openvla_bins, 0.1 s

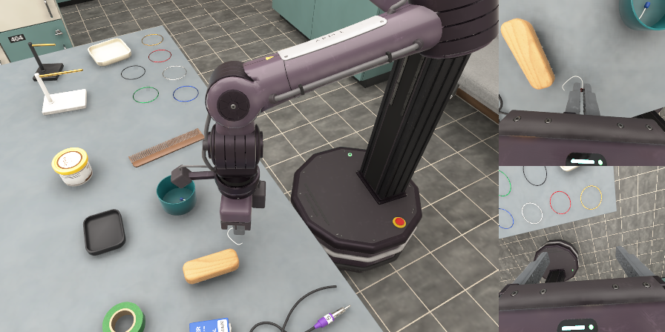R -212 -540 1011, 1 66 75, -33 -70 63, 110. L -18 109 682, 0 66 75, 5 -75 66, 5. Camera 1467, -1 -66 -75

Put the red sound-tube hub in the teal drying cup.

128 128 128 128 128 128 255 120 117 125 127 126 130 10
